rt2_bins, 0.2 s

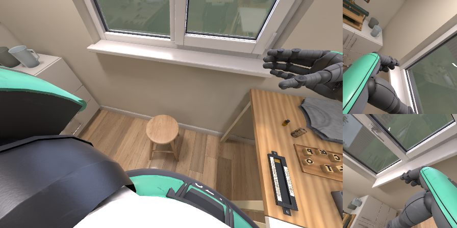R 378 -53 438, -21 96 -17, 98 20 -7, 96, tips 15 -12 123, 21 106 124, 4 106 125, -13 107 122, -28 104 102. L 339 446 626, 94 24 -24, 28 -95 14, 96, tips 15 12 123, 21 -106 124, 4 -106 125, -13 -107 122, -28 -104 102. Base. Head 28 53. Camera 74 37 592, 51 28 -81, 47 -88 -1

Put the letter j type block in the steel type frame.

0 128 128 128 128 128 128 0 128 128 128 128 128 128 128 128 128 128 128 128 128 128 128 129 128 128 128 128 128 0 128 128 128 128 128 128 128 128 128 128 128 128 128 128 128 146 125 133 128 128
